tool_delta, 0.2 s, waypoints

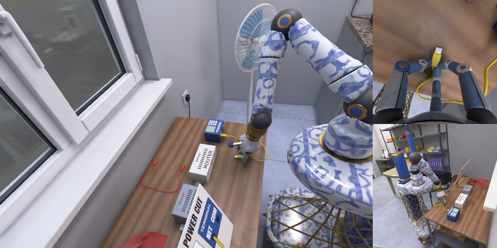R 144 757 592, -21 97 13, 32 -6 95, 8, tips 0 -15 144, 7 9 143, -4 8 143. Base. Camera 771, -11 65 75, 99 16 0

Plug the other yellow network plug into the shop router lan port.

R512497479499500499514t500524486i476481479m524480477 B500500500
